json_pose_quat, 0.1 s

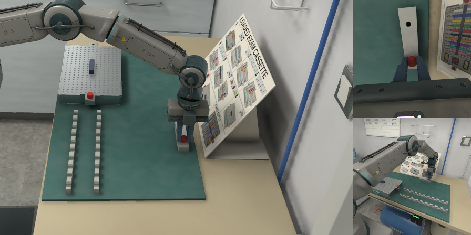R 735 -166 46, 0 0 -100, 100 -2 0, 18. Base. Camera 492 -1229 949, 16 78 -61, 99 -12 10
{"arm": {"position": [0.735, -0.166, 0.046], "rotation": [0.002, -0.714, -0.700, 0.000], "gripper": 0.018}, "base": [0.000, 0.000, 0.000]}

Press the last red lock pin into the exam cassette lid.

{"arm": {"position": [0.732, -0.160, 0.080], "rotation": [0.001, -0.714, -0.700, -0.001], "gripper": 0.000}}
